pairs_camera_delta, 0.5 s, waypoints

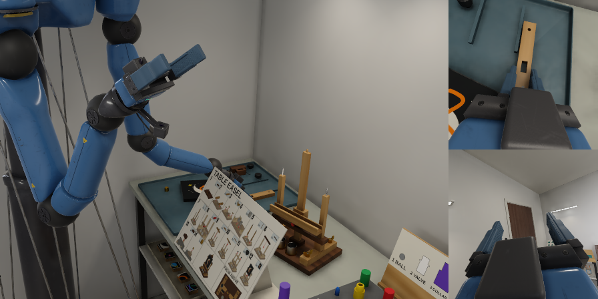R -75 -153 796, 72 -36 -60, -51 33 -80, 94. L 88 190 1885, 59 54 60, 47 37 -80, 29. Base. Camera 943, 3 -92 -40

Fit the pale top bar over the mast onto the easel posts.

L: position x=+4 y=-30 z=-17 rotation rx=+0.0 ry=+0.9 rz=+0.5 grip=-29 | base forward=+0 left=+0 turn_left=+0.0
